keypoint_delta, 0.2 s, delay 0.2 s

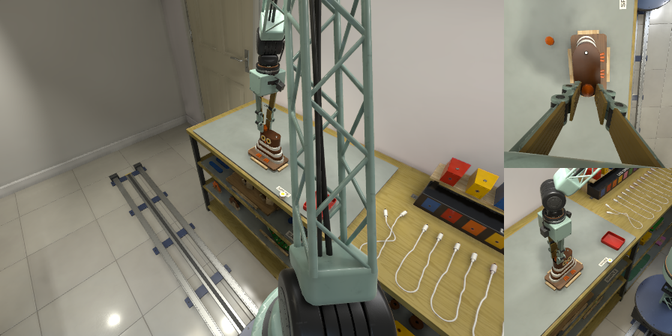R 58 542 863, -1 100 0, -84 -1 -54, 31. Camera 727, 0 68 73, 100 0 0

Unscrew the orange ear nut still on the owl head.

R500500500489500493512500507
